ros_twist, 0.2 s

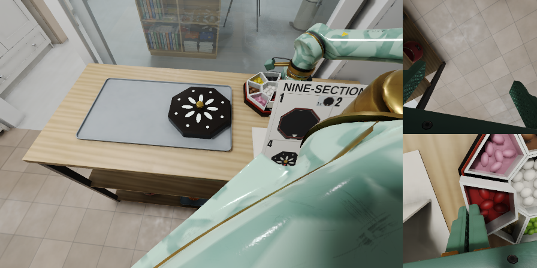R 276 -535 85, 0 0 -100, 70 -72 0, 2. L 342 384 121, 0 0 -100, 0 100 0, 110. Base. Camera 138 -45 550, 40 -34 -85, -65 -76 0

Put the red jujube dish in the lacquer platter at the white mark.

right_twist: {linear: {x: -0.003, y: 0.003, z: -0.024}, angular: {x: 0.00, y: 0.00, z: -0.04}}
right_gripper: {position: 0.000}
left_twist: {linear: {x: 0.000, y: 0.000, z: 0.000}, angular: {x: 0.00, y: 0.00, z: 0.00}}
left_gripper: {position: 0.110}
cmd_vel: {linear: {x: 0.000, y: 0.000}, angular: {z: 0.00}}
